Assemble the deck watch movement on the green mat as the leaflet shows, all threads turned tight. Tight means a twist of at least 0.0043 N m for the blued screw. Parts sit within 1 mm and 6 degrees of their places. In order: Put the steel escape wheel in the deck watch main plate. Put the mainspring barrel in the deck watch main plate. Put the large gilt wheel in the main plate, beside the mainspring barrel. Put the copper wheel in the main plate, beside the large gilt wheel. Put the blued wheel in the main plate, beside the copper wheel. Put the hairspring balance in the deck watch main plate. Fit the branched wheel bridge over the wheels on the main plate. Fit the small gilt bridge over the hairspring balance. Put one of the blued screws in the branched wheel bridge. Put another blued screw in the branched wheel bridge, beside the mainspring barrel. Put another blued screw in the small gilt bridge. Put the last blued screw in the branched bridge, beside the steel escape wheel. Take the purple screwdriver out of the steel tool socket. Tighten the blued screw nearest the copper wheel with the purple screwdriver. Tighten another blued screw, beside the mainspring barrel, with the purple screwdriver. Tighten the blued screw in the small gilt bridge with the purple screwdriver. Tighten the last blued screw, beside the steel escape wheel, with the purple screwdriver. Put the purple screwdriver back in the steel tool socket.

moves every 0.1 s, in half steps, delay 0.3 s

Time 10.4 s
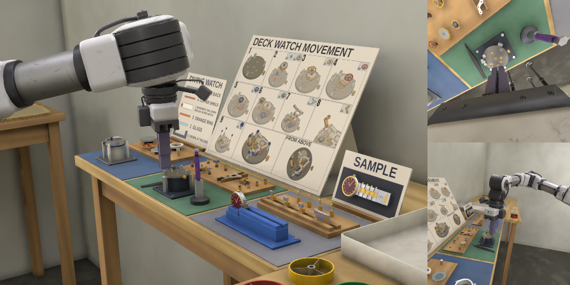C515 R471598586500600500522500403003e477530496

R500504500
R500506500
hold
hold
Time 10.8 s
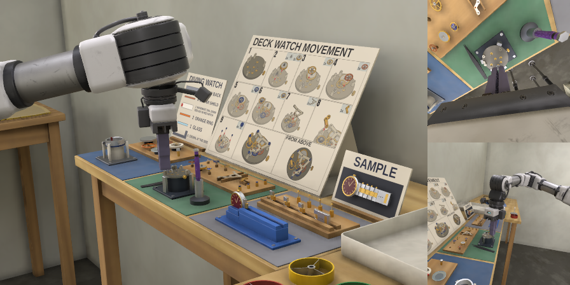C515 R471599587500600501518501402003e477530496

hold
R500500500502500499510
R500500500502500499506
hold
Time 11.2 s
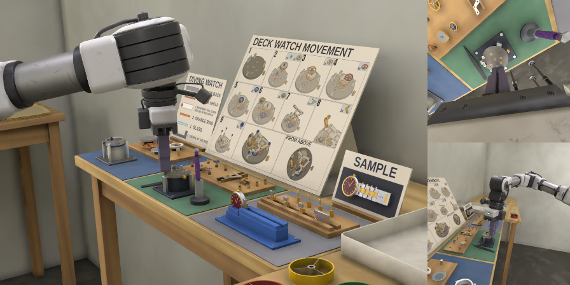C515 R471600587500600501518501402003e477531496

hold
hold
hold
hold
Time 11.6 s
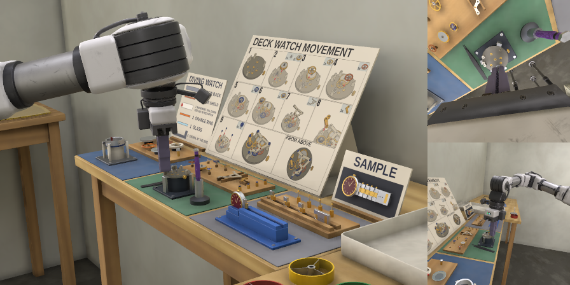C515 R471600587500600502518502402007e477530496

hold
R500492500
R503486503500502500505
R510484518500506500500
R520486535500514500500
R532490557500520500500
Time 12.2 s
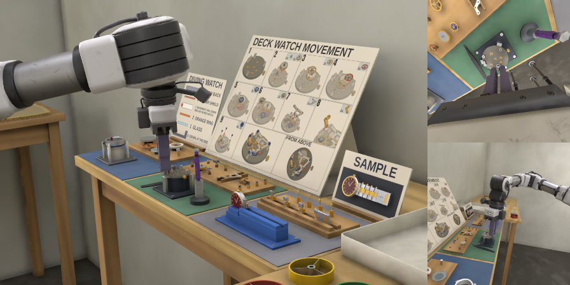C515 R471598587500600502517502401007e477530496

R542498572500524500500
R546506580500526500500
R546514580500526500500
R539522569500524500500
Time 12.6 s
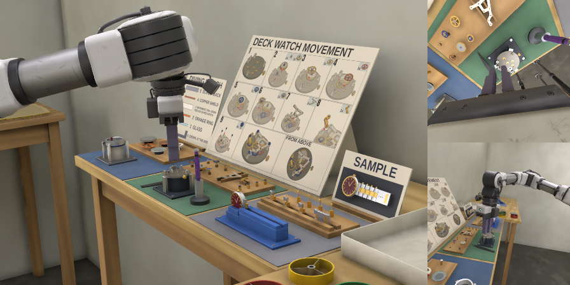C515 R477596598500600501504501400012e479529507

R532528555500520500500
R522530534500514500500
R512528516502508499500
R504516507
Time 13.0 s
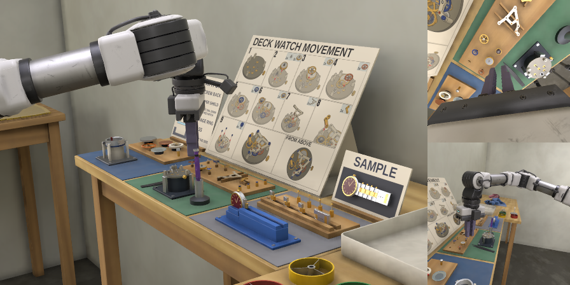C515 R486601612499600500486500401012e480533522

hold
R500500500500500500500
hold
hold
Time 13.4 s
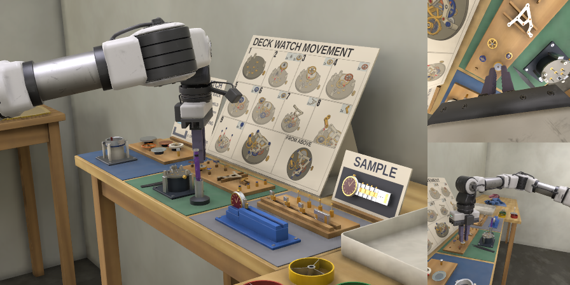C515 R487604615500600501483501401012e480535524

hold
R500502500
R500504500
R500508500
R500510500
R500510500
R500508500
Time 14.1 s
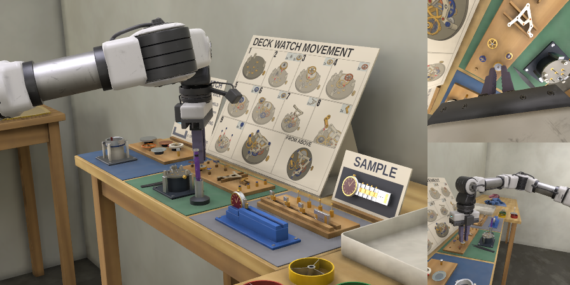C515 R487605615500600501483501401012e480535524

R500506500
R500506500
hold
hold
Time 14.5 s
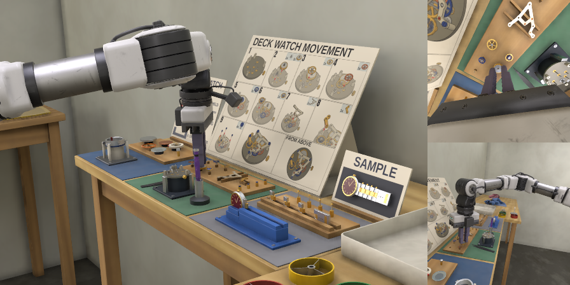C515 R487607615500600501483501401012e480536525

R500502500500500500488
hold
hold
hold
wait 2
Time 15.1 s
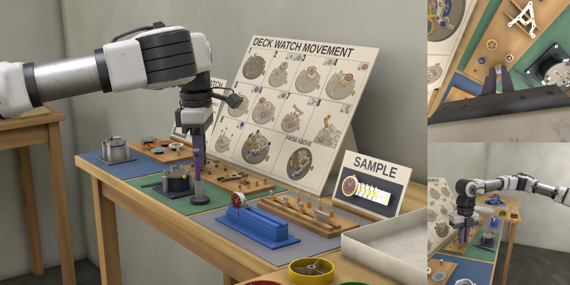C515 R487607615500600501483501401005e480536525

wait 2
R498504501
R498508501
R498508501499500493500
R500510503497500484500
R500510503496500477500
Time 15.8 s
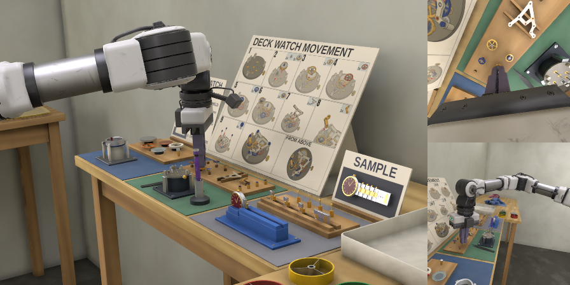C515 R487607615500600501483501402003e480536525

R500510503495500470500
R500510503495500467500
R500508503495500467500
R500508503496498471500
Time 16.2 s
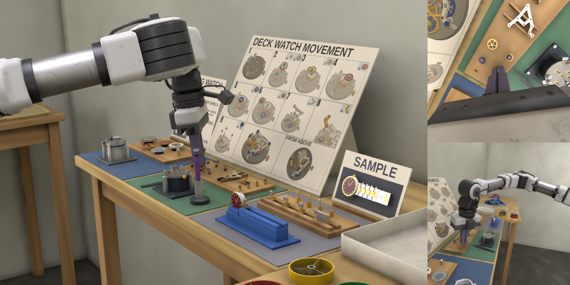C515 R487607615516599498483501402003e479531527

R500508503496498474500
R500510503496498477500
R500510503497498479500
R500510503497498479500
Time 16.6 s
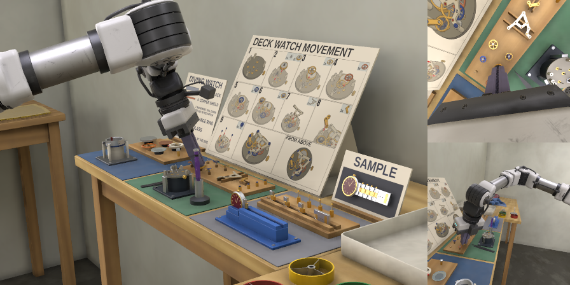C515 R487607615537593495483501401003e477526532

R500510503496498480500
R500510503497498484500
R500510503499500487500
R500510503498500483500
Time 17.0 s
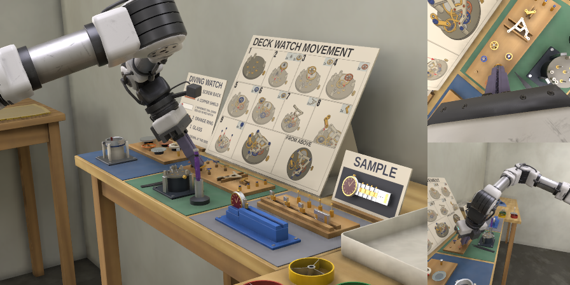C515 R487607615551586492484500401003e475524537

R500510503497500476500
R500510503497498476500
R500510503497498479500
R500510503497500481500
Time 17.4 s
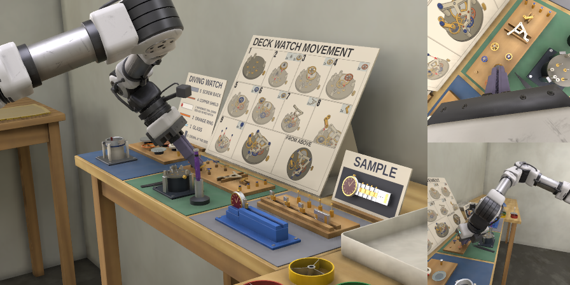C515 R487607615562578490484500401003e473523542

R503506500497500484500
hold
hold
R504504499500500500500
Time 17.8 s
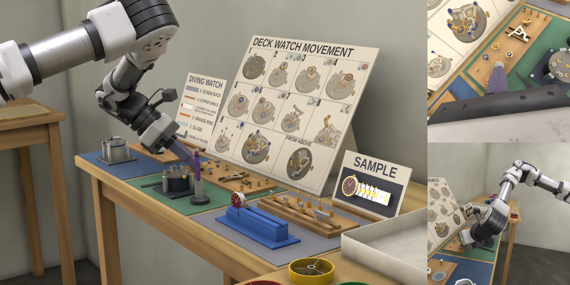C515 R486608615572568489485500401000e471523547

hold
R500500500
hold
hold
hold
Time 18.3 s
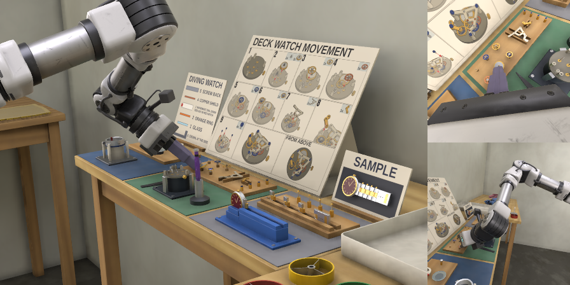C515 R486608615573567489485501401000e471523548

hold
hold
hold
hold
hold
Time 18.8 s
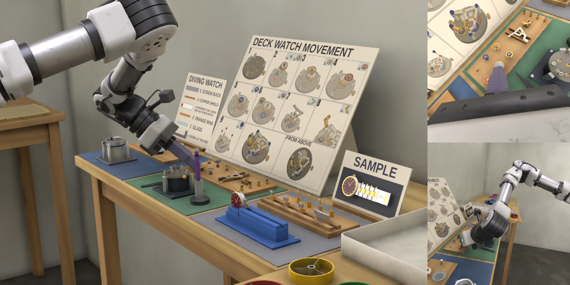C515 R486608615573567489485500401000e471523548

hold
R498498501
R496496501500500503500
R497496500501500513500
R502496499503500524512
R505496496505500530500
R505498496505500530500
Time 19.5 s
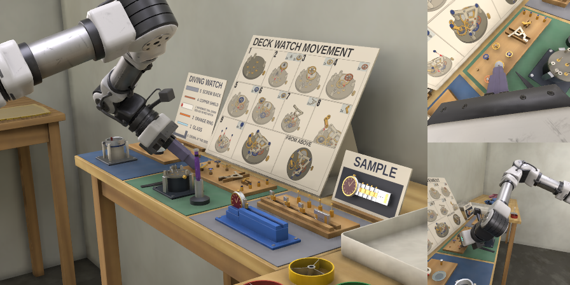C515 R485607615571570489485500401000e471522546

R504498499504500531500
R504498499502502530500
R502498499503500519500
hold
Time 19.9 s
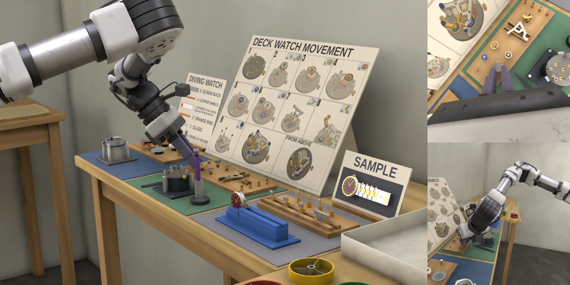C515 R486606615553584491485499401012e474523538

R500500500500500500500
R500500500
hold
hold
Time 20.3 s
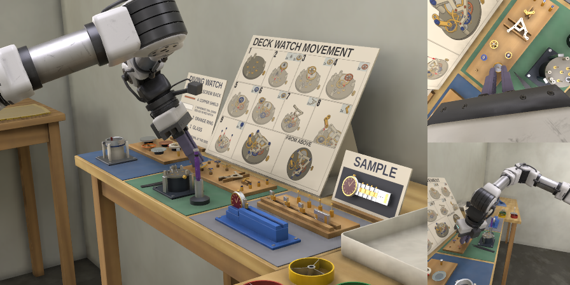C515 R487606615546588492485499401012e475524535

R500502500501508507500
R501502502505516514500
R503502500506520516500
R502500499505518514500
R500500500504512510500
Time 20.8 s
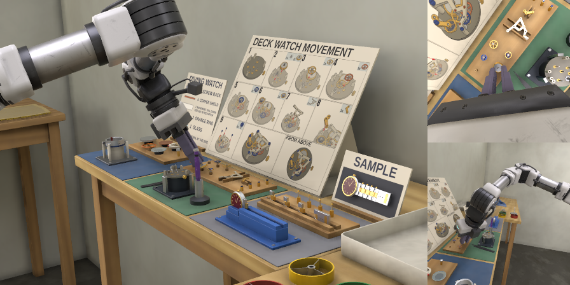C515 R487606615543590491481499402012e476525535

R501502502
R503504500
R502506499
R502506499
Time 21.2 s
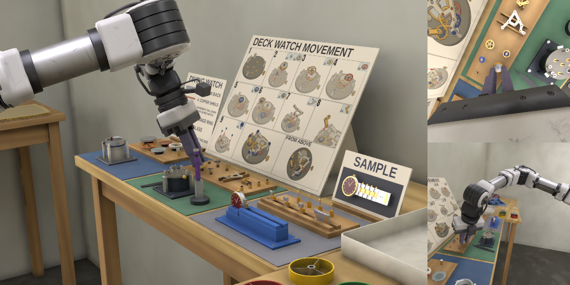C515 R487606615534594489470500405012e477527534

R502504499
R503502500
R502504499500500500488
hold
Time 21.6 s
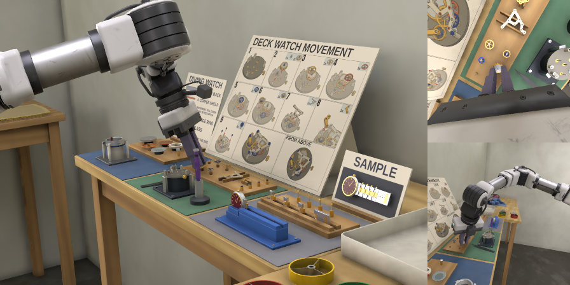C515 R487607615534594490470500405012e477527534

hold
hold
hold
hold
hold
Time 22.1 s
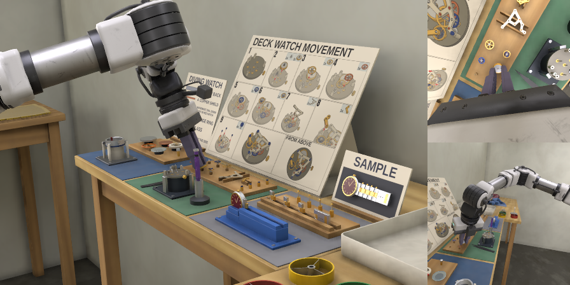C515 R487607615534594490470500405003e477527534

hold
R502506499
R500510500
R500510500498500494500
R500512500496500490500
R500512500495500486500
R500512500494500484500
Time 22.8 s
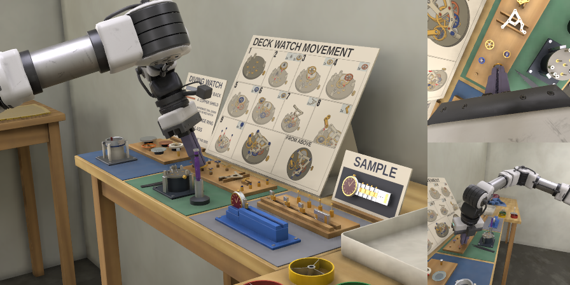C515 R487607615536593489470501405002e476527535

R500512500493500482500
R500512500493500482500
R500512500494498484500
R500512500497498487500
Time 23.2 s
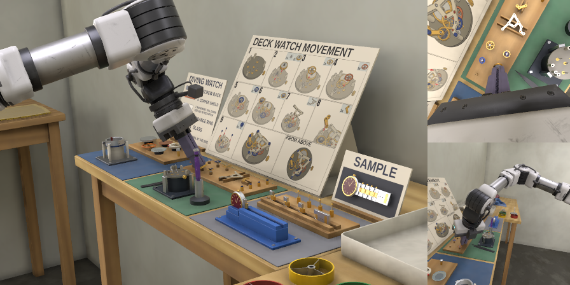C515 R487607615547587485470500405002e475525539

hold
R500510500499500498500
hold
hold
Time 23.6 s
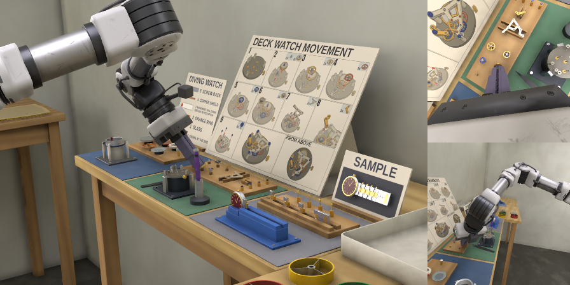C515 R487607615555582484470501405002e473524542

R500512500499486498500
R500514500499472496500
R500514500498466494500
R502516499498470494500
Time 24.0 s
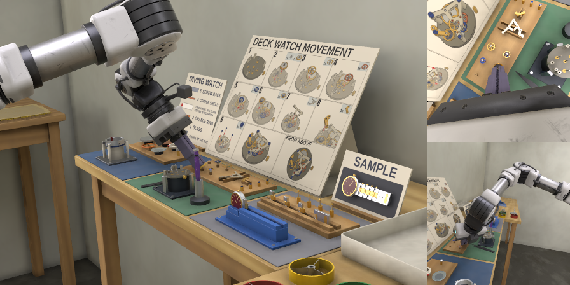C515 R487607615557581485473501404002e473524542

R500514500497494497500
R501514502499518498500
R501514502499530498500
R501514502500532500500
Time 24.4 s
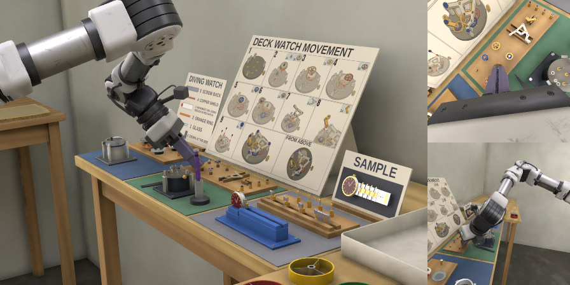C515 R487607614563578494489501401003e474522540

R501514502500532500500
R500514503500532500500
R500514500500532500500
R500514500500528500500
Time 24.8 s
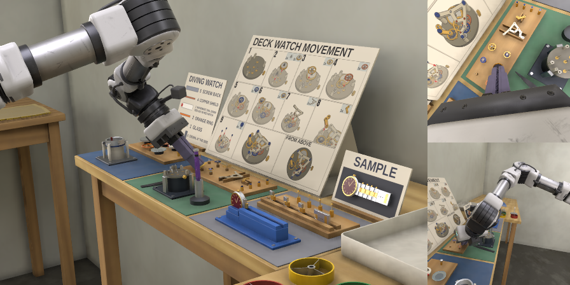C515 R487607615561576479467500406002e472525547

R500514500500516500500
R500514500501506502500
hold
hold
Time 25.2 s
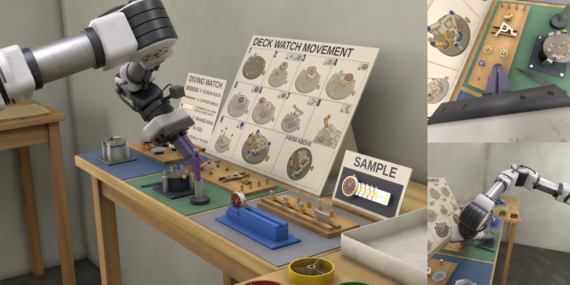C515 R487607615557575467450500413003e470528552

R499512498497500497500
R499508498492500491500
R499504498
R499500498
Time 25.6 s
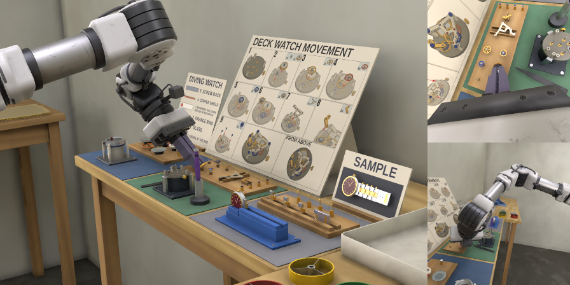C515 R487607615558574467449501414003e470528553

R497496500500500500500
R498494501
R498492501
R500492500
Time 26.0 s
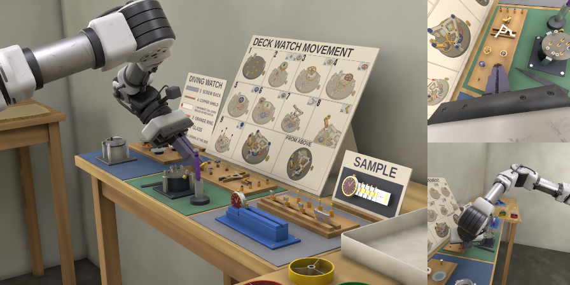C515 R487607615561571465450500414003e469528554

hold
hold
hold
hold
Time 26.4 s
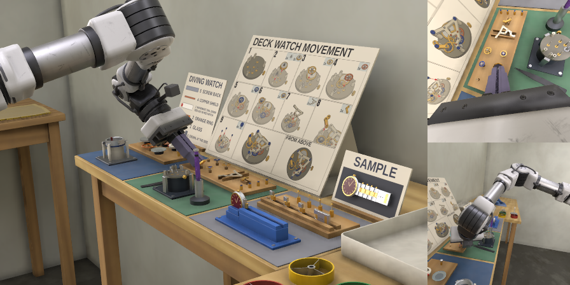C515 R487606615561571465450500414003e469527555

hold
R499486496502496509500
R496472490503492519500
R493466480505484536500
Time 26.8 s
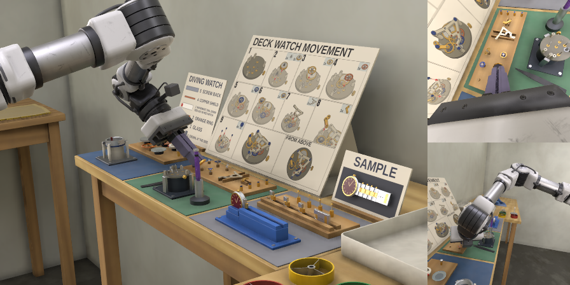C515 R487606615561571465450500414003e469527555

R489472472509474550500
R488478465513470555500
R488482462516468555500
R487488461518466554500
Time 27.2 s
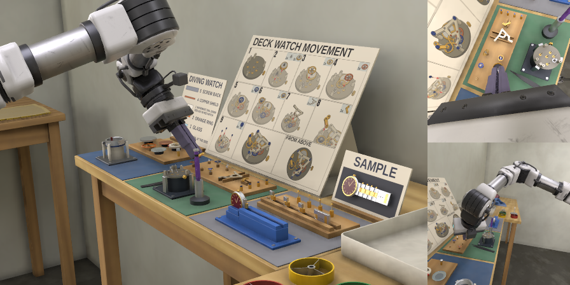C515 R486600611546585474461493408003e473522541

R486492459518464551500
R485496455516460542500
R483498451515456532500
R483500451507454518500
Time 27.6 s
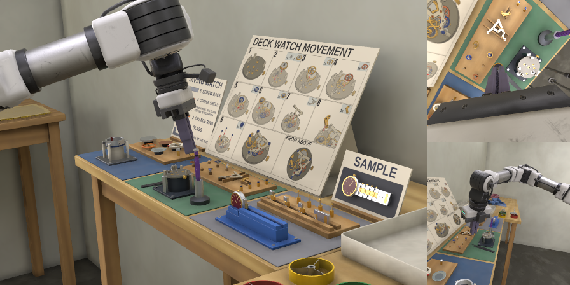C515 R483596603514599493488495401003e478526517

R483504454502456506500
R485508465498464501500
R492510475500474500500
R496508490500486500500
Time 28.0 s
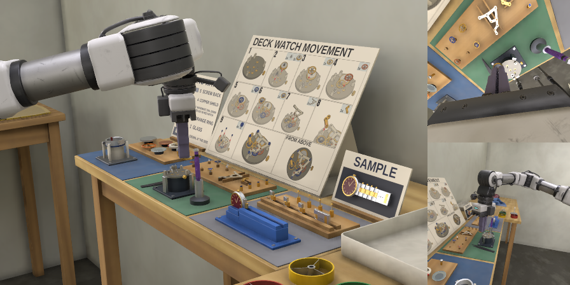C515 R479596593500600501521502402003e479531501

R500504497
hold
hold
R502502499499492498500
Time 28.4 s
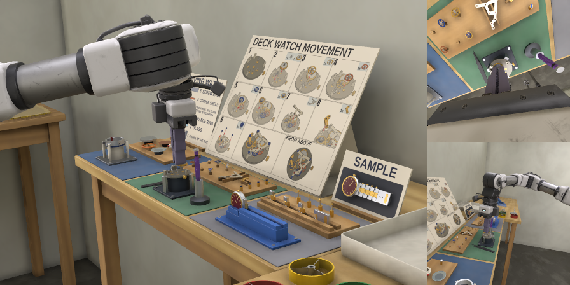C515 R478597590499600501533502405003e478532498

R502502499499484498500
R500504500499488498500
R500504500
R500506500
R500508500
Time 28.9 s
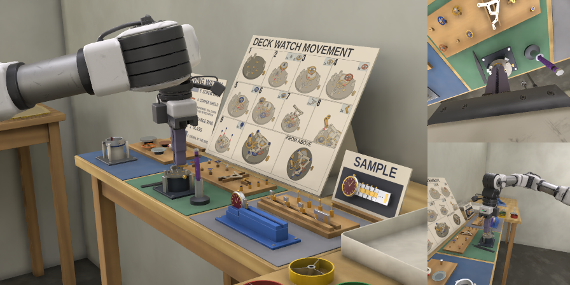C515 R478598589500600501539501408003e478532499

R500508500
R500506500
hold
hold
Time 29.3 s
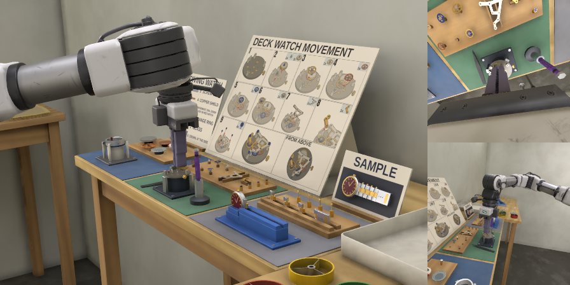C515 R478599589500600501539500408003e478533499

hold
R500500500500500500510
R500500500500500500506
hold
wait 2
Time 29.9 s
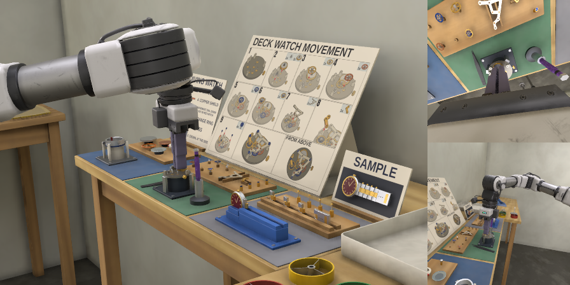C515 R478600589500600501539500408003e478533499

hold
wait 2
R500494500
R503488503500500500518
R515484514
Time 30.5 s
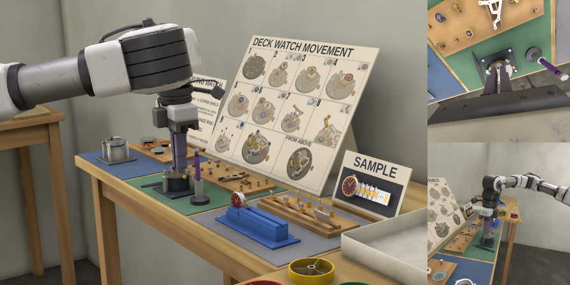C515 R478600589500600501539500408007e478533499

R532484531
R551490549501498502500
R564498561500496500500
R568506566500496500500
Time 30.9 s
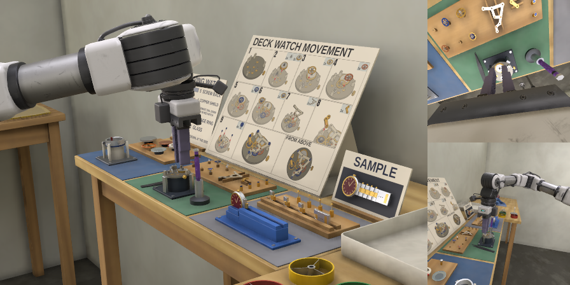C515 R481597593500600500539500408025e479532502

R568514566
R560522557502498499500
R551528546
R533530529
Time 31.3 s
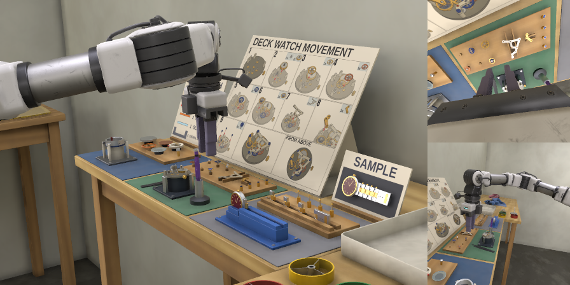C515 R495598606499600500542500409025e480535517

R516526515
R507516505
R501506502
R500502500500498500500
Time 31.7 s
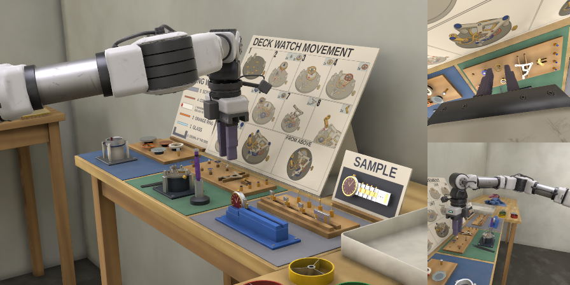C515 R503604613500600501542501409025e480539525

R500500500
hold
hold
R498500501500496500500
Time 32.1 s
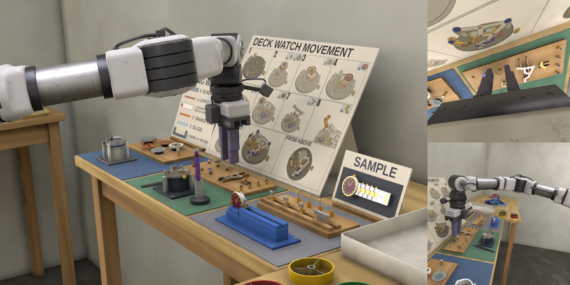C515 R503605613500600501543501410025e480539525

R500502503500494500500
hold
R500504500500498500500
R500508500
R500512500
